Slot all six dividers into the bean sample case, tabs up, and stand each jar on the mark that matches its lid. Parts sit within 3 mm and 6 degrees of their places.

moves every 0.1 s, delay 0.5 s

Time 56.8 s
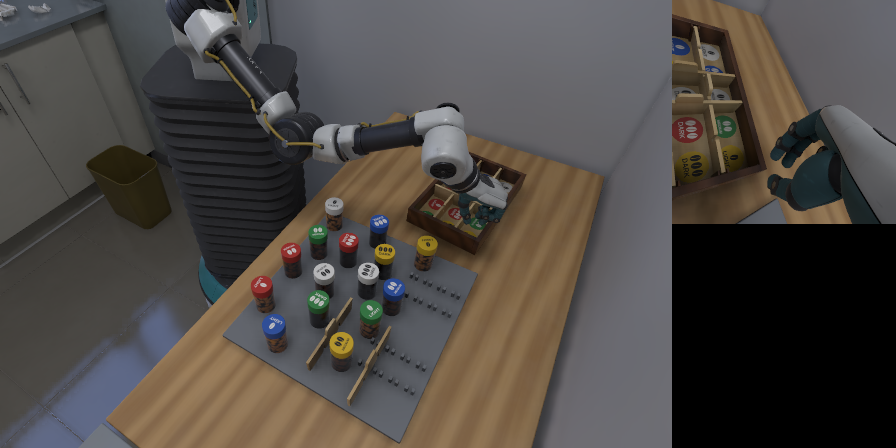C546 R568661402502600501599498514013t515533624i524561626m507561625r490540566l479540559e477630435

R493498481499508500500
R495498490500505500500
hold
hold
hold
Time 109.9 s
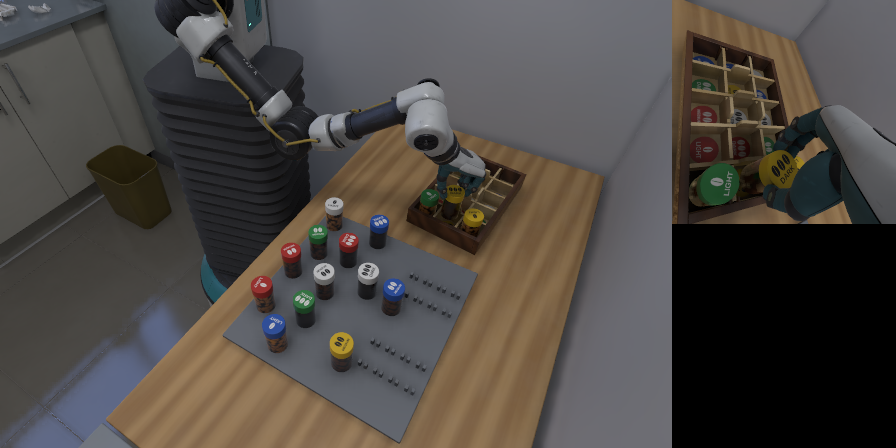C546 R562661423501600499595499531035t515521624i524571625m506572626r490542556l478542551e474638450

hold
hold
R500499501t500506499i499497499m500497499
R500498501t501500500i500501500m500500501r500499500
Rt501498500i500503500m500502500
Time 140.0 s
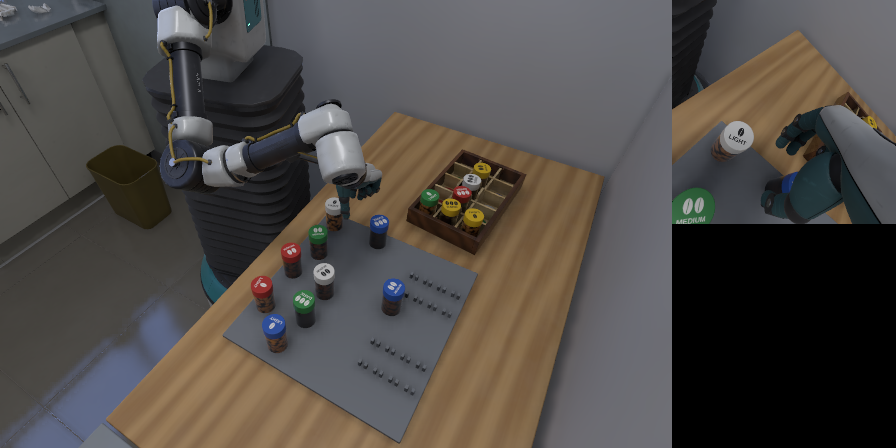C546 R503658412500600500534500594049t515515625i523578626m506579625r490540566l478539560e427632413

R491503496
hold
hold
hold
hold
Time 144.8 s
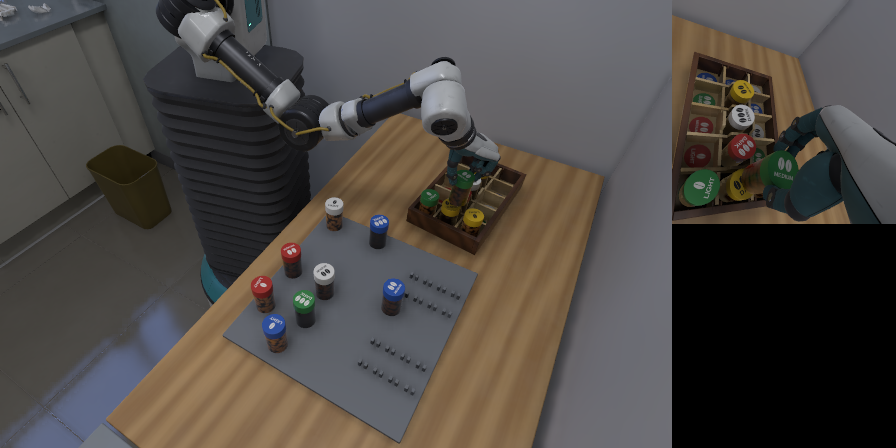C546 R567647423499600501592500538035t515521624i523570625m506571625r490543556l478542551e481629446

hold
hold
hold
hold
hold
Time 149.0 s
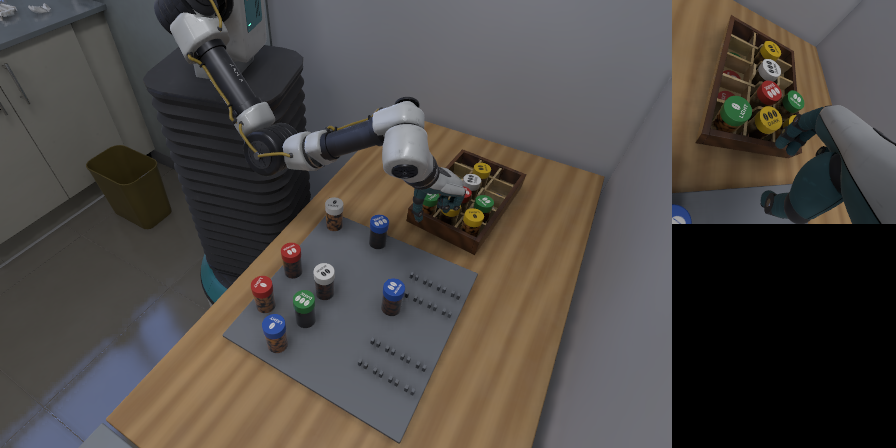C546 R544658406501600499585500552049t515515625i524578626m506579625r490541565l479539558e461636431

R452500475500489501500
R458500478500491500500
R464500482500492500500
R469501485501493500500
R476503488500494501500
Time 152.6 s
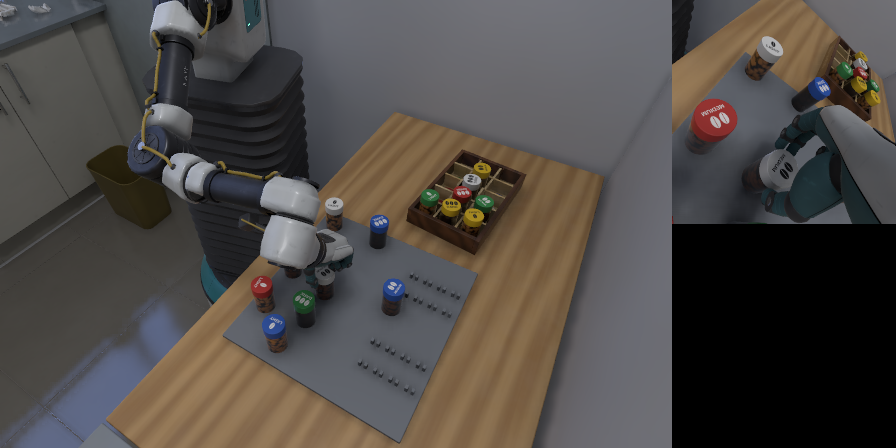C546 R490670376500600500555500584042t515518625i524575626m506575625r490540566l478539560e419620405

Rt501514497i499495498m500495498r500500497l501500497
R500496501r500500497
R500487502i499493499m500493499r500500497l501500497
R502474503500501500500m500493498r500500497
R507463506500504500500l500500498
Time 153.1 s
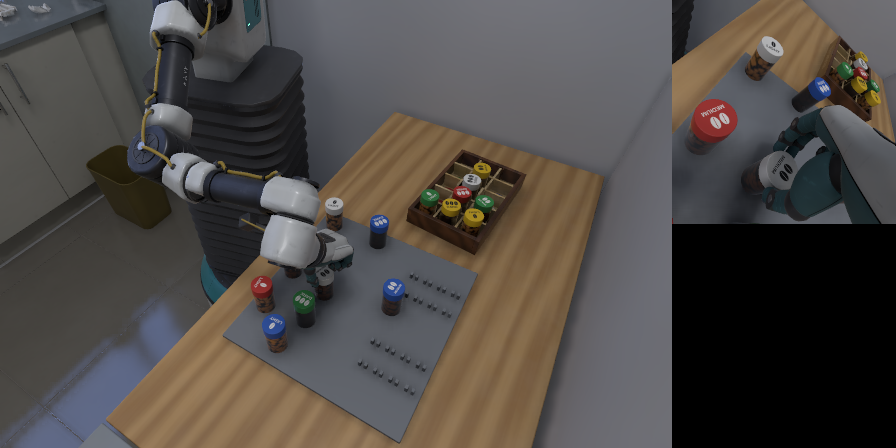C546 R490670377500600500555500584037t515519625i524571626m506572626r490540566l478539560e419620405

R515458511500508500500t501512498r500500497l500500498
R529460520500512500500
R542465528500514500500m500494499r500501497l500501498
R553476535500515500500
R559484537500516500500
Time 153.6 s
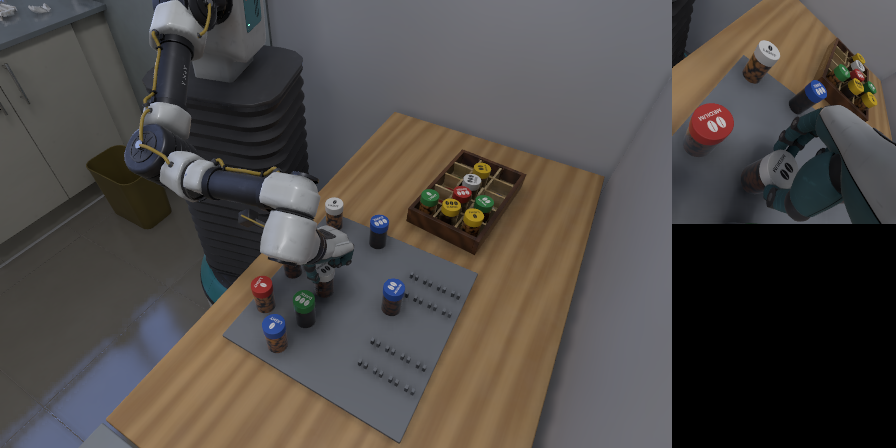C546 R490666377500600500555500584035t515521624i524571626m506572626r490540561l479539555e418618404

R562492539500516500500r500501499l500501499
R562495540500516499500
R560497539500516499500
R560498539500516499500r499501499l500501499
R560498539499516500500
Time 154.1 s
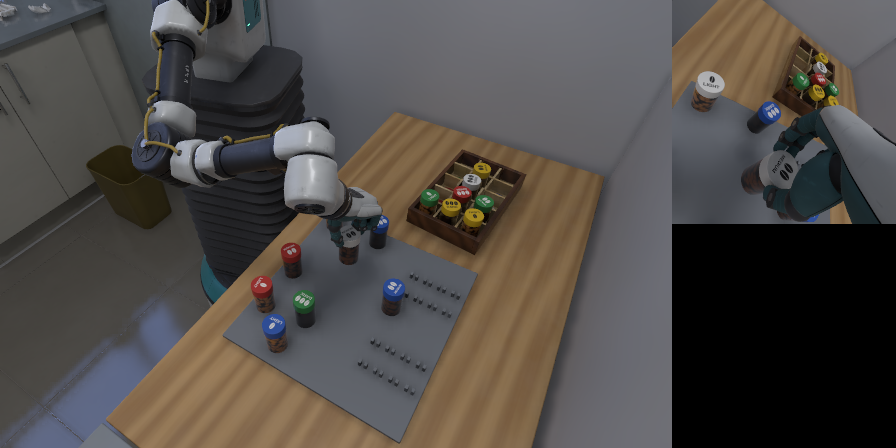C546 R506650386500600500570500572035t515521624i524570626m506571626r490541558l479540553e424619405

R561499540499516500500
R561498539499516500500
R559499538499515500500
R556498536499514499500
R551499533499514499500
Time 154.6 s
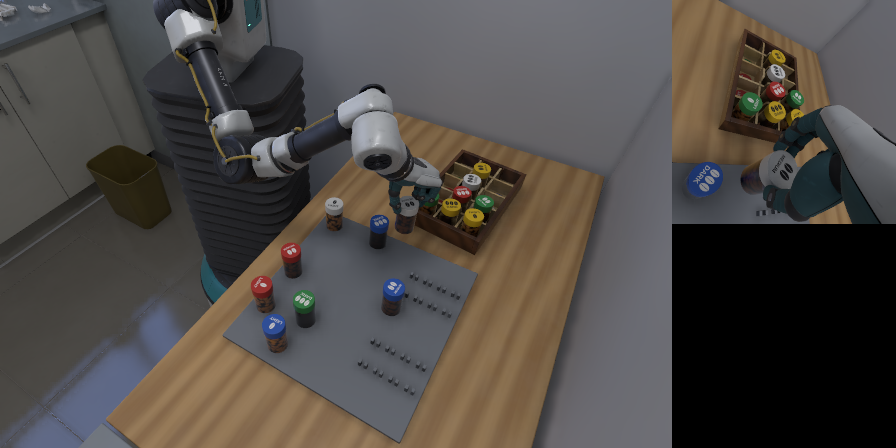C546 R535648404500600501586500551035t515521624i524570626m506571626r490542557l478541552e454634424

R546499529499513499500
R540500525499511500500
R534500522499509500500
R528500518499508499500
R523500514499506499500
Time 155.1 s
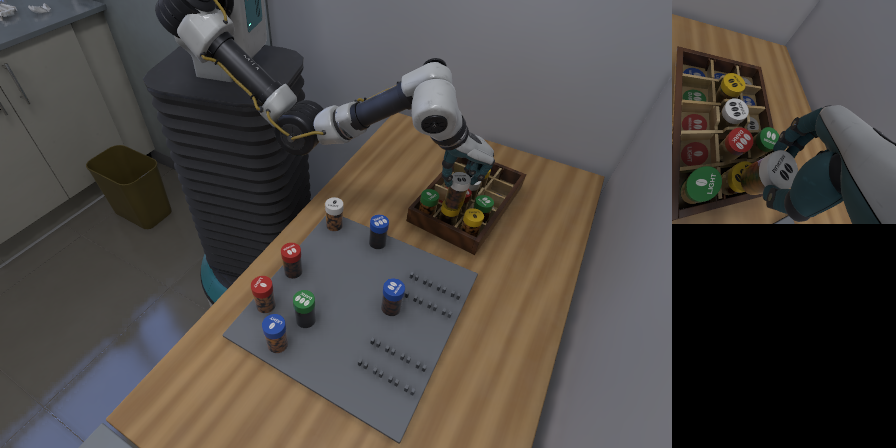C546 R565648422500600501596500527035t515521624i524570626m506571626r489542556l478542551e480631449

R517499511500505499500
R509498507
hold
hold
hold
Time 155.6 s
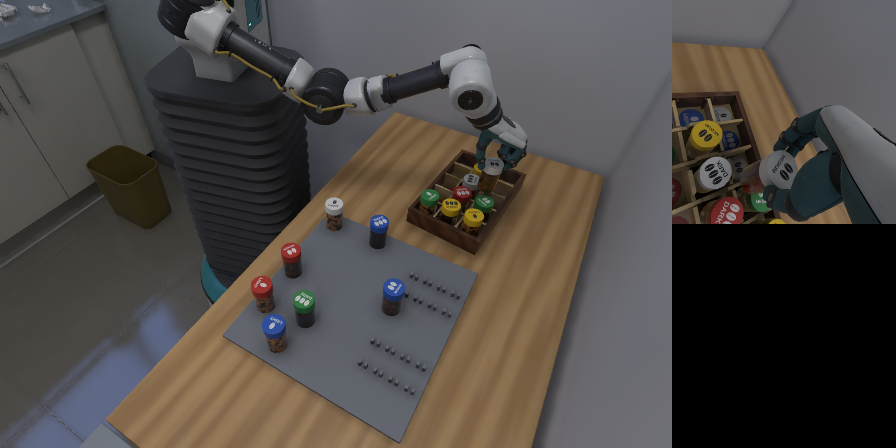C546 R584648434500600500600500510035t515521624i524570626m506571626r489542556l478542551e492621462

hold
hold
R499499501
hold
hold
hold
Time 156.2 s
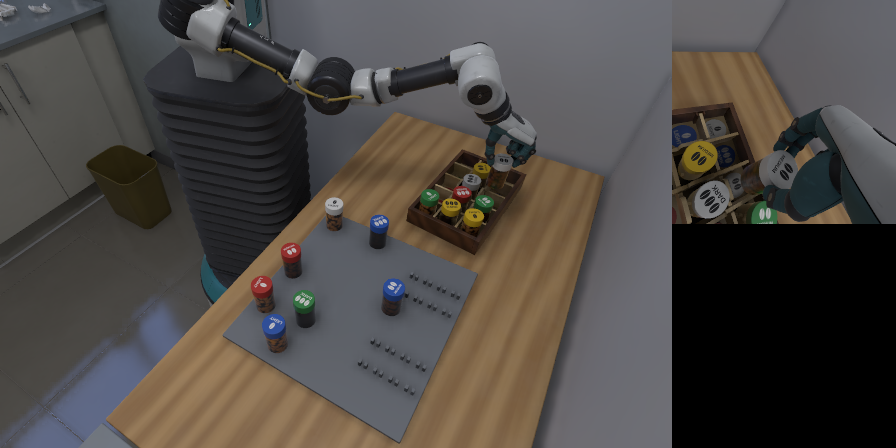C546 R589648437500600500600500505035t515521624i524570626m506571626r489542556l478542551e494617464

R500509502498500500500
R501521502
R501533503498500500500
R500535501
R499533502
R498529501
R499521501
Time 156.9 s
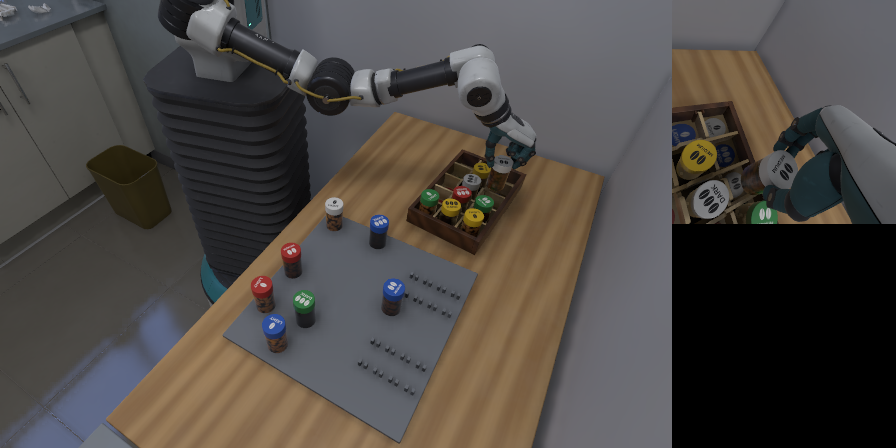C546 R590650437500600499600500505035t515521624i524570626m506571626r489542556l478542551e494617464

R499515501
R499507501
hold
hold
Rt501509499i500496499m500495498
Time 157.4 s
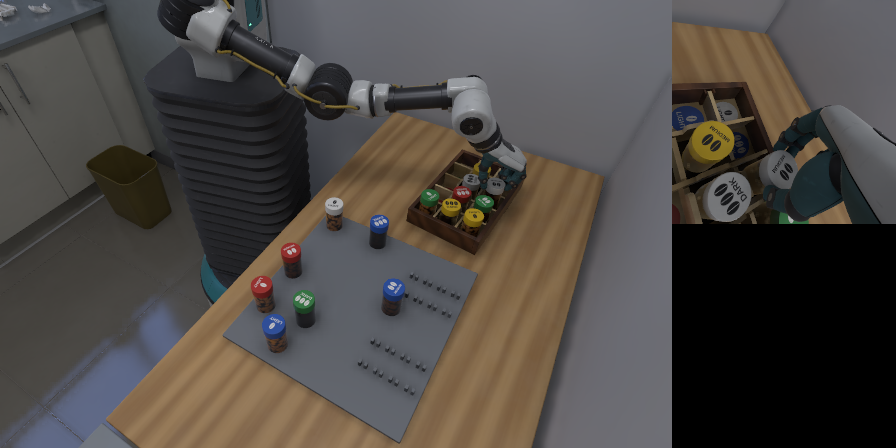C546 R590667437500600498600500505035t515521624i524570626m506571626r489542556l478542551e492621465

R499499501t500503500i500498500m500498500
Rt500499500i500501500m500501500
R499497502t500497500i500504500m500504500
R499488502t500495500i500506500m500506500
R497478501500499500500t500494500i500508500m500508500r500500503l501498502
R488471500500494500500t500497500i500505500m500504500r500499504l500499503
R474472498500489500500r500498507l501498506
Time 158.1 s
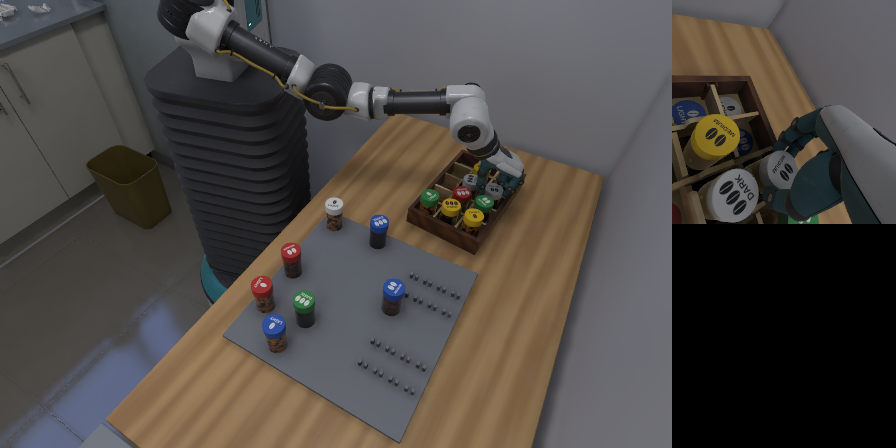C546 R590670437501600498600499505036t515520625i524570626m506571626r489542556l478542551e492621465

R458480496500484500500t500501500l500499503
R446487493501480500500r500500504
R438495492501477501500r500500502l500500502
R435497492501476501500r500500502
R432499492500476501500
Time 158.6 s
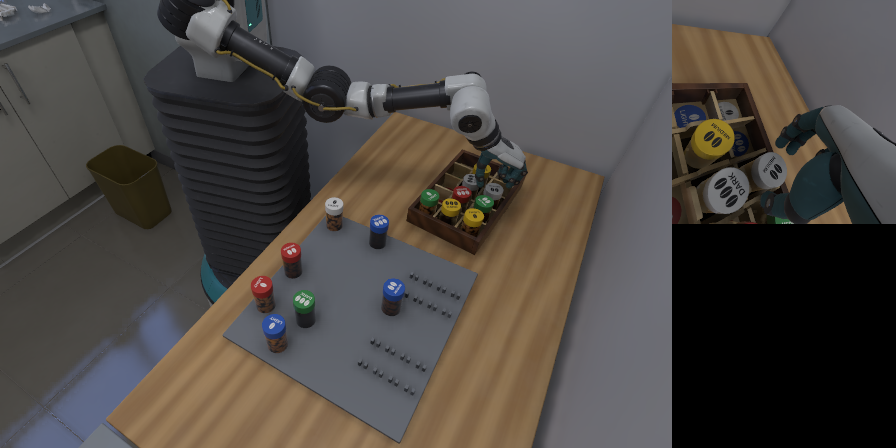C546 R587662437501600498600500510050t515514625i524579626m506579626r490541559l478541553e492622465

R431498492500476501500r500500501l501500502
R432499492501476501500
R433499492501476501500
R433499492501476501500
R435499492501477501500
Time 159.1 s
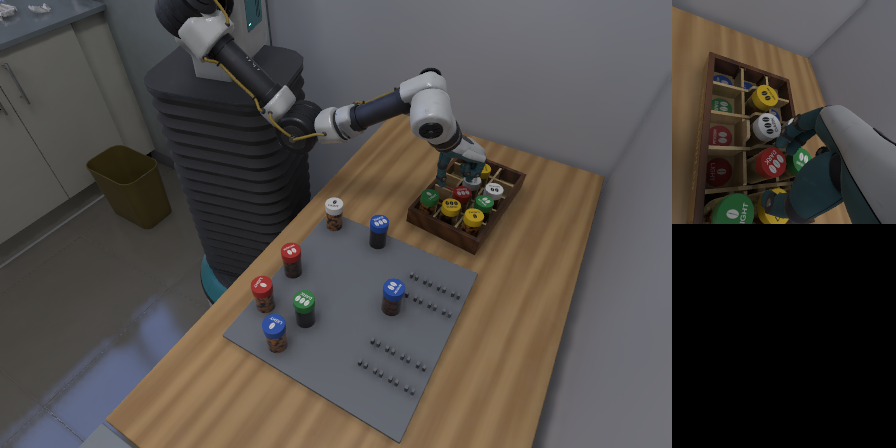C546 R561658433502600499591499542049t515515625i524579626m506579626r490540565l478540558e477638456

R440499493501478502500
R445499494501480502500
R450499495501482501500
R456500496501485501500
R462501496501487501500
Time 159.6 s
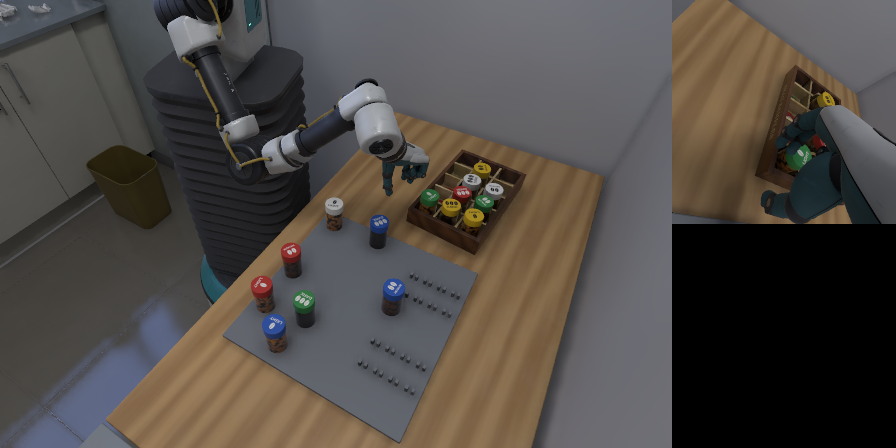C546 R528658429502600499567500574049t515515625i524579626m506579626r490540566l479540559e451646437

R469502497501489501500
R476503497500491500500
R483504498500494500500
R490503500500496500500
hold
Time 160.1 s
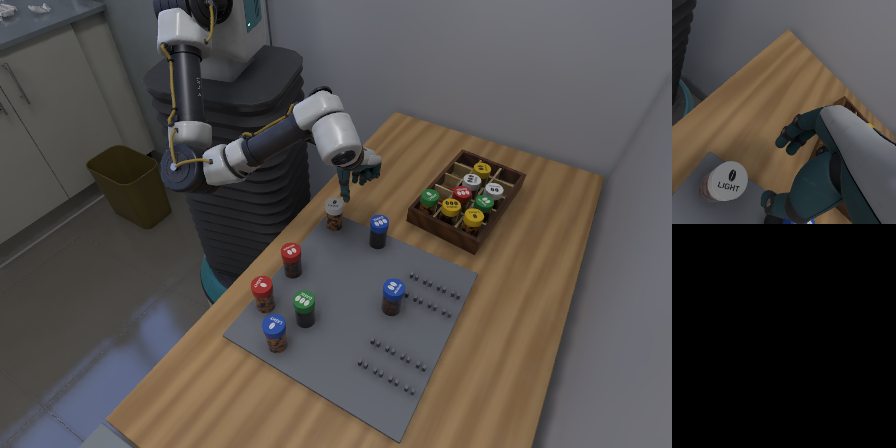C546 R504659426501600499542500591049t515515625i524579626m506579626r490540566l479540559e425637417

hold
R501498501
hold
R500502501
R500510501
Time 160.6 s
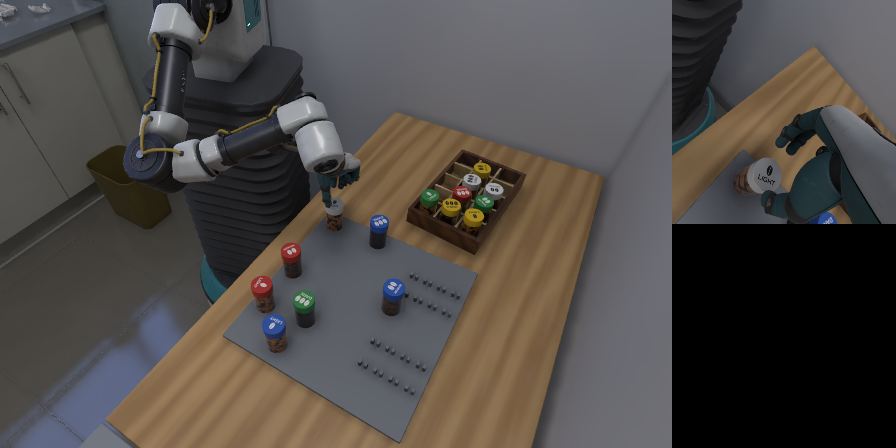C546 R495661425501600500531500595049t515515625i524579626m506579626r490540566l479540559e413627410

R500516501
R500517500
R500515501
R500512501
R500508501
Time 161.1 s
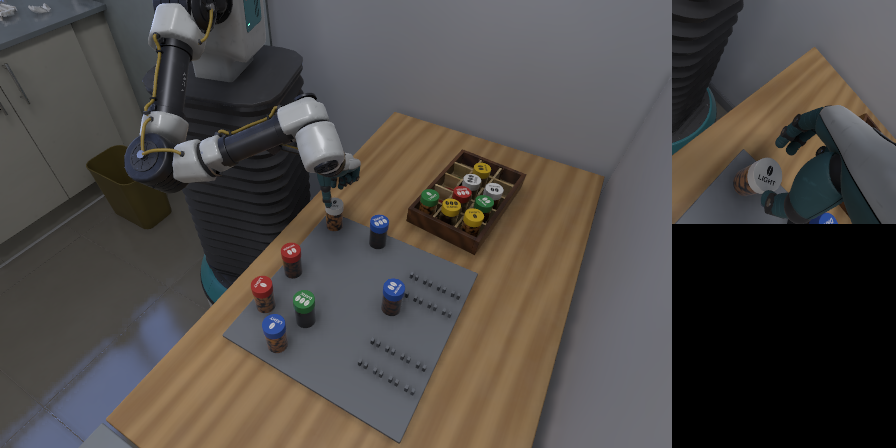C546 R495661425501600500531500595049t515515625i524579626m506579626r490540566l479540559e413627410

hold
hold
hold
hold
hold
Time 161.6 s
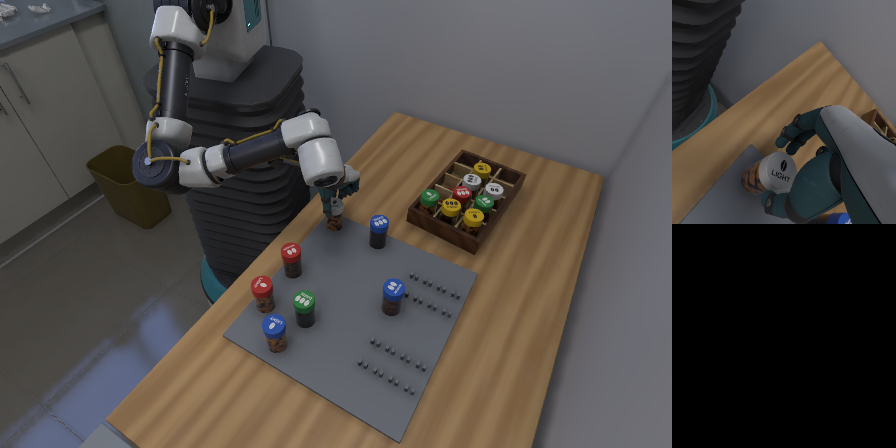C546 R495669425500600500531500595049t515515625i524579626m506579626r490540566l479540559e414633414

R501498502
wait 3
R500499501t500505500i500494500m500494500
R500500501
Rt500505500i500494500m500494500
Rt500505500i500493500m500494500
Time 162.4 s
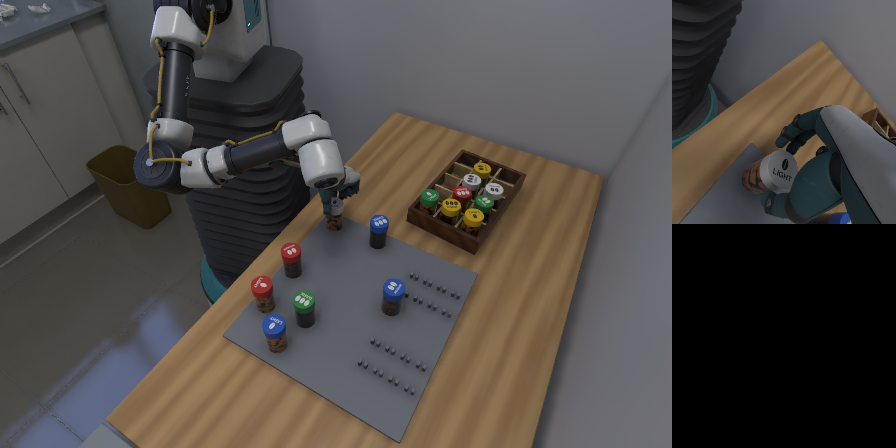C546 R495670425500600500531500595049t515515625i524579626m506579626r490540566l479540559e414634415

Ri500493500m500497500
Rt500499500i500496500m500499500
Rt500505499i499498499m500497499
Rt501511498i499496498m500495498r500500498l500500498
Rt501511498i499497499m500496498r500500497
R500497501i500495499m500495498l501500497
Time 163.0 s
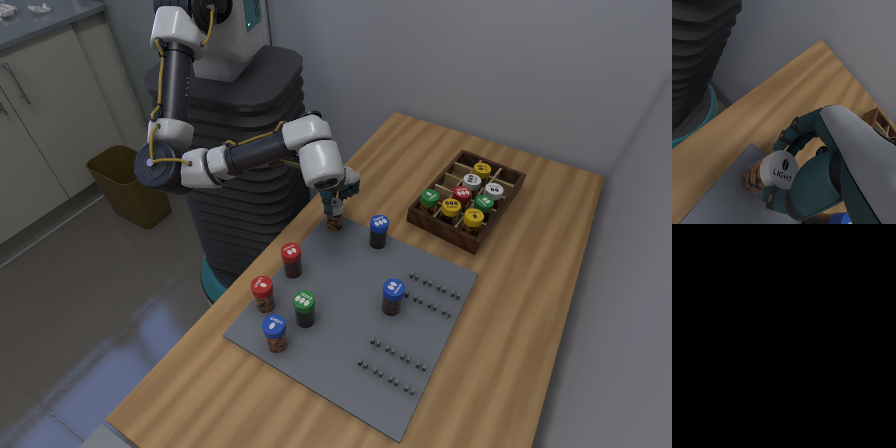C546 R495670425500600500531500595037t515520625i524571626m506572626r490540566l479540559e414634415

R501487501r500500497
R502474501500502500500r500500497l501501498
R508462499500506500500t501510498i499495499l500500498
R516456497500511500500r500500497l500500498
R533456494500516500500t501512498i499494499m500494499l500500498
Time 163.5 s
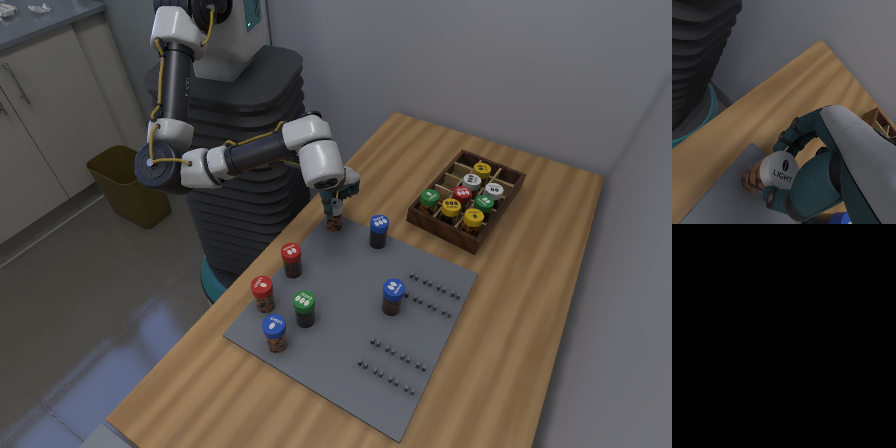C546 R495670425500600500531500595035t515520624i524570626m506571625r490540564l478540558e414634415

R548462490500519500500t501513498r500501497l500501498
R562472487500521500500l500501498
R568482485500522500500m499493498r500501498l500501498
R571490485500522500500r500501498
R570495485499521500500
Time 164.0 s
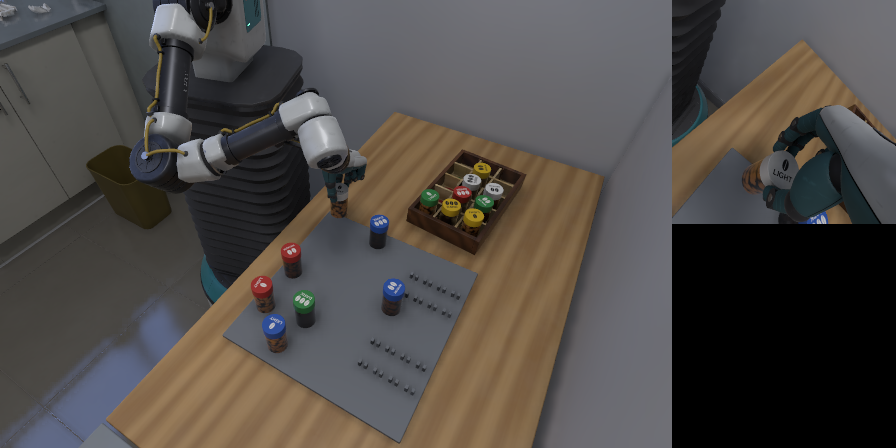C546 R499656424500600500540500592035t515520624i524570626m507571625r490540560l479540554e416628410

R566498486499520500500
R562499487499519500500r500502499
R554500488498517499500
R548500489498515499500
R541501491498513499500
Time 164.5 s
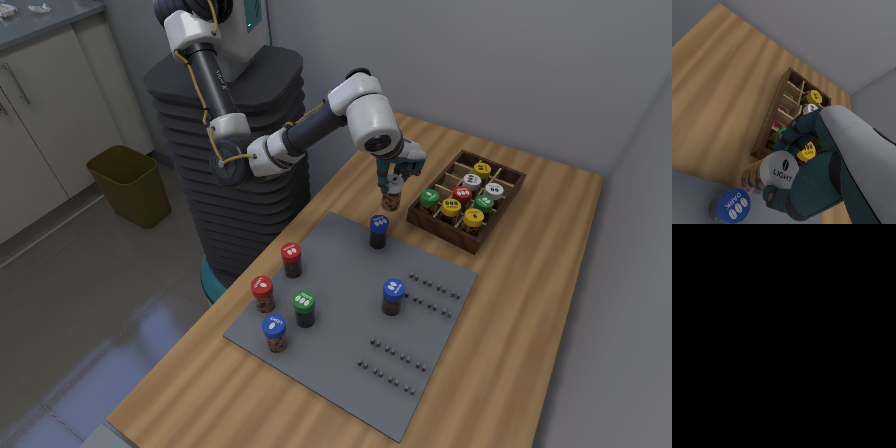C546 R529646416500600501569499572035t515521624i524570626m506571626r490541557l478541551e448636422

R535502492499511499500
R527503494499509499500
R519504496499507500500
R510503498
hold
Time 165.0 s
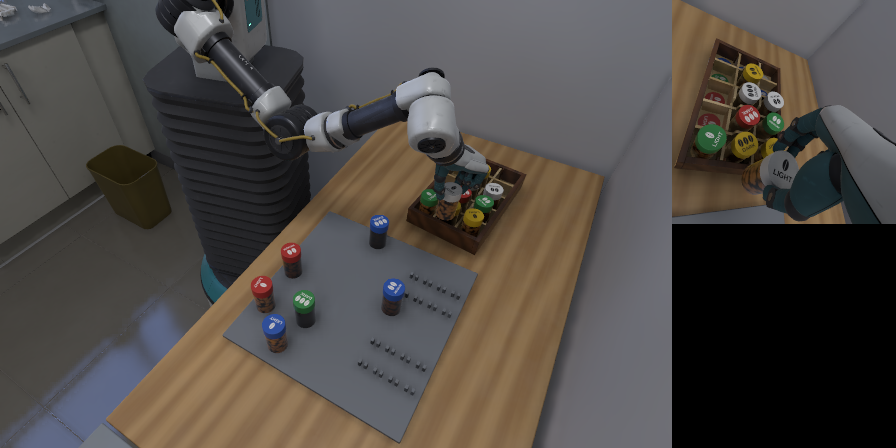C546 R557646410500600501587500549035t515521624i524570626m506571626r490543556l478541551e475627435

R499499501499500499500
hold
hold
hold
hold
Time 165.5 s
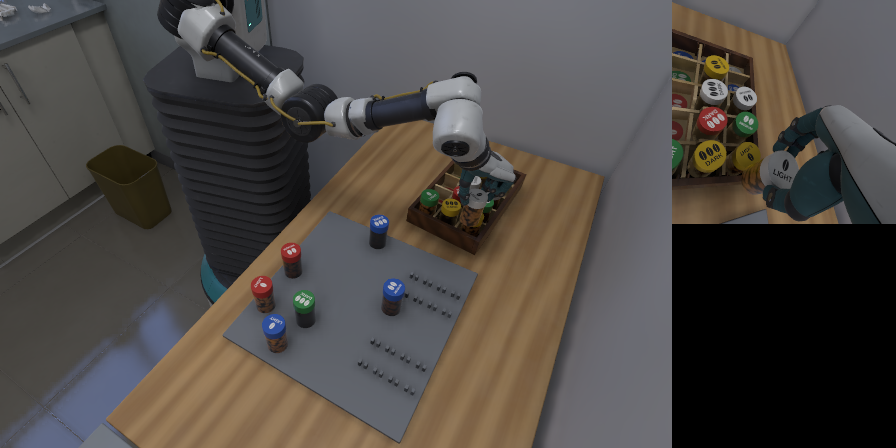C546 R568648407499600500592500539035t515521624i524570626m506571626r490543556l478541551e484618439

R499498501
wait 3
B501500504
B503499516
B505498534
B507498550
R500499501 B509498561
Rt500513498i499493499m501493498 B510497567
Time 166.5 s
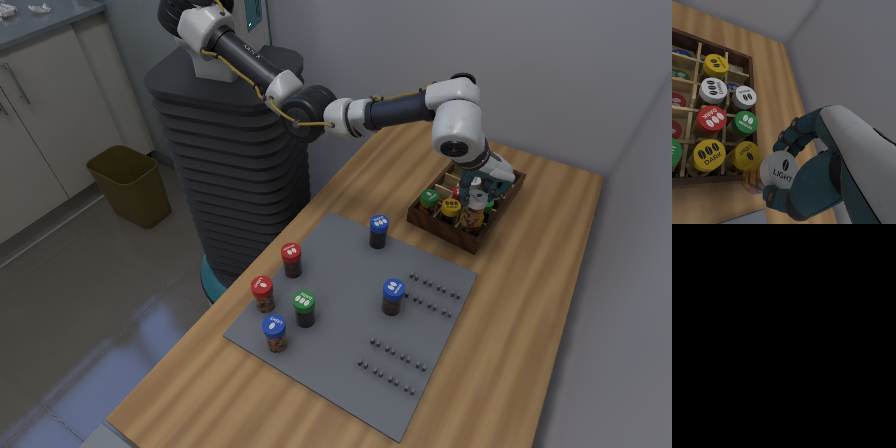C546 R568648407500600500592500539035t515521624i524570626m506571626r490543556l478541551e483619439

B510497568
B509497563
B507498551
B505499536
R497497501 B503499520
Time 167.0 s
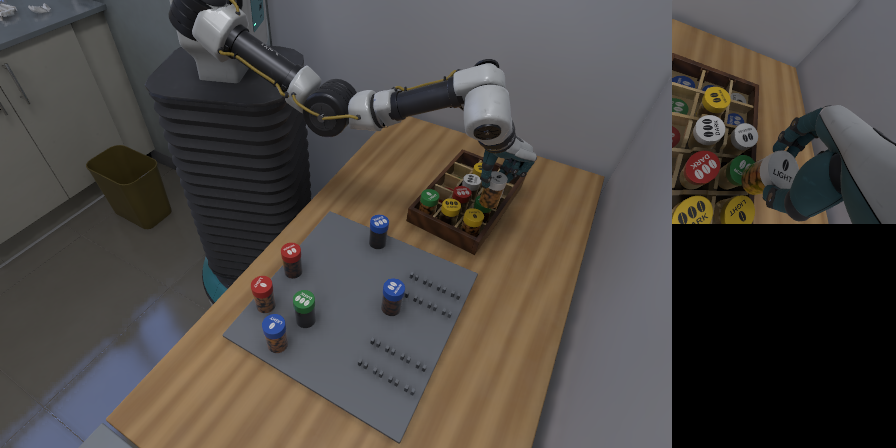C546 R584648425500600500586500551035t515521624i524570626m506571626r490543556l478541551e497618446

hold
hold
hold
hold
hold
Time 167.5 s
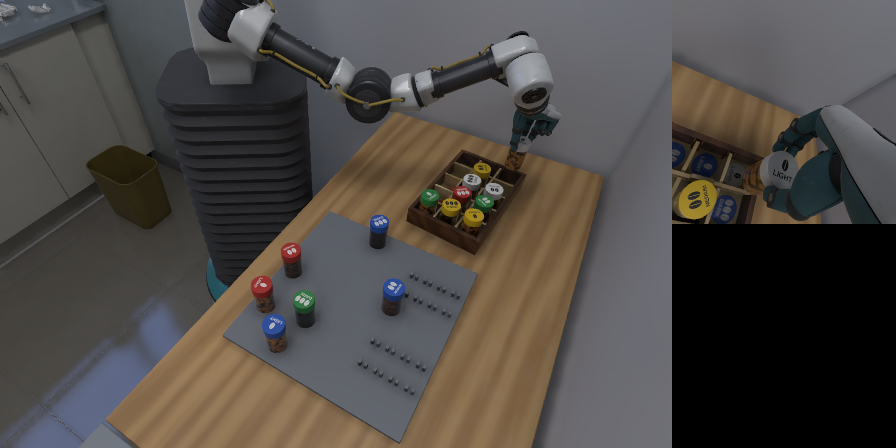C546 R605648456500600500574500567035t515520625i524569626m507571626r490543556l478541551e515619459

R500509504
R501521505
R500533505
R500536503
R499534501t502513497i498493498m499494498
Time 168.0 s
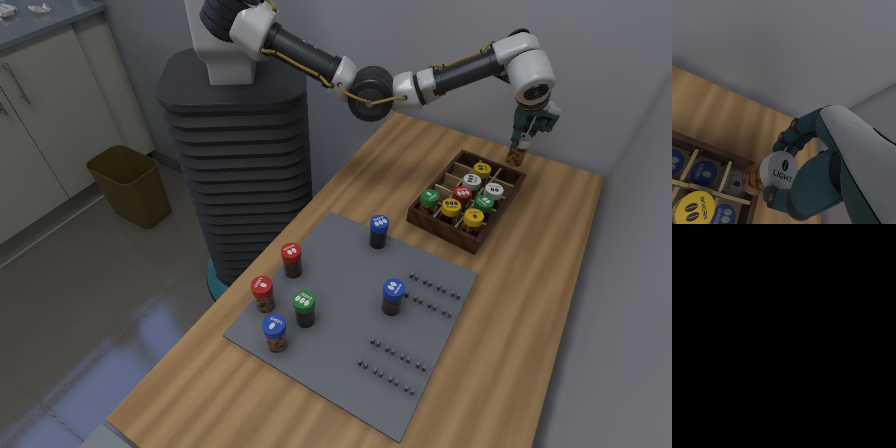C546 R606648458500600500573500568035t514520625i524569626m507571626r490543556l478541551e516619459

R499529501
R499521501
R498514501
R498507501
hold
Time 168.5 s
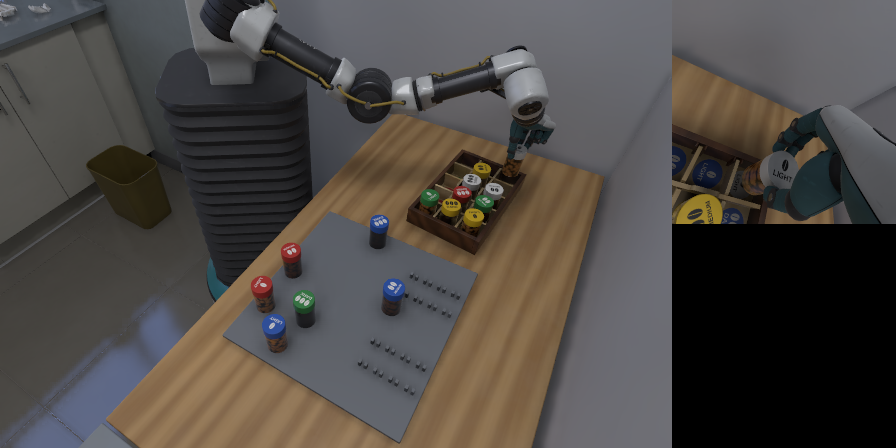C546 R607659459500600500573500568035t514520625i524569626m507571626r490543556l478541551e515621461

hold
Rt501510499i500495499m500496499
R499498501t500503500i500498500m500499500
Rt500499500i500501500m500501500
R498497501t500497500i499503500m500503500
